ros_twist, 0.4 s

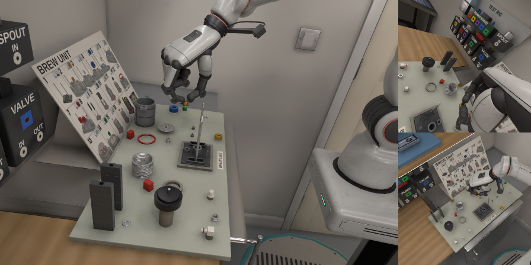R 602 61 1037, 1 0 -100, 75 67 1, 1, tips 24 48 155, 26 79 158, 9 63 92, -14 59 82, -31 58 74. Base. Camera 497 716 1342, 7 -86 -51, -98 -15 12

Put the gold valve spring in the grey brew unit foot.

twist: {linear: {x: -0.105, y: -0.026, z: -0.170}, angular: {x: 0.00, y: -0.01, z: 0.18}}
gripper: {position: 0.001}
thumb: {thumb_x: 0.000, thumb_y: 0.000, thumb_z: 0.000}
index: {index_x: 0.000, index_y: 0.000, index_z: 0.000}
middle: {middle_x: 0.000, middle_y: 0.000, middle_z: 0.000}
ring: {ring_x: 0.000, ring_y: 0.000, ring_z: 0.000}
little: {little_x: 0.000, little_y: 0.000, little_z: 0.000}
cmd_vel: {linear: {x: 0.000, y: 0.000}, angular: {z: 0.000}}
